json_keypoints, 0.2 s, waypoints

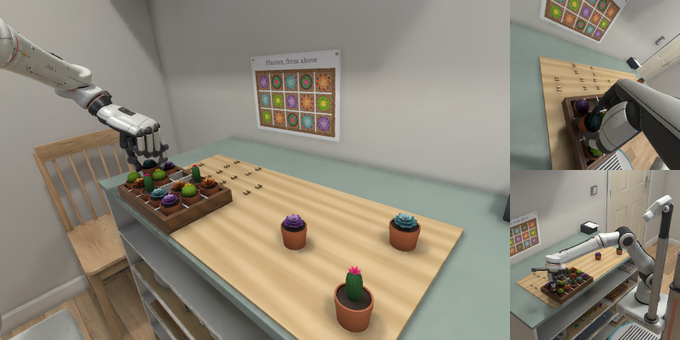R 496 419 92, 0 0 -100, 71 -71 0, 29, tips 21 32 176, 22 99 178, 9 63 92, -14 59 82, -31 59 74. Base. Camera 201 -396 375, 61 70 -39, 72 -68 -10
{"arm": {"points": [495.6, 419.8, 211.5, 478.7, 436.6, 91.4, 513.0, 402.1, 91.6], "thumb": [21.3, 31.5, 176.5], "index": [21.9, 99.5, 177.8], "middle": [8.9, 63.4, 91.8], "ring": [-14.4, 59.4, 81.6], "little": [-30.7, 58.6, 73.8]}, "base": [0.0, 0.0, 0.000]}

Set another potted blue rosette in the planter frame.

{"arm": {"points": [495.7, 419.4, 193.5, 484.3, 430.8, 73.5, 507.9, 407.1, 73.6], "thumb": [21.8, 38.1, 175.3], "index": [22.5, 93.9, 177.2], "middle": [8.9, 63.5, 91.8], "ring": [-14.6, 58.9, 81.8], "little": [-29.9, 58.2, 74.3]}, "base": [0.0, -0.1, 0.000]}
